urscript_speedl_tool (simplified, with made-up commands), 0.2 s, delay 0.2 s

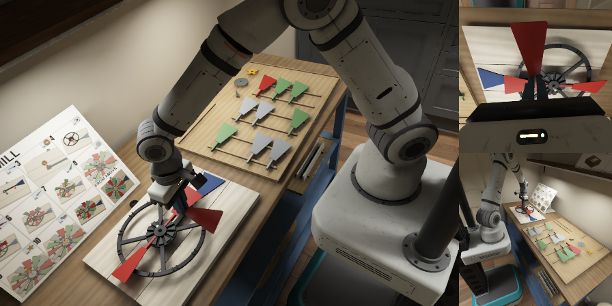R -199 630 467, 0 100 0, -45 -1 -89, 5. Base. Camera 744, -9 70 71, 99 13 0

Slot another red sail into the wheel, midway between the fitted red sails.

speedl(in_tool([-0.003, 0.057, 0.089, -0.03, -0.01, 0.11]), a=5)
rq_move(255)
set_base([0.000, 0.000, 0.00])
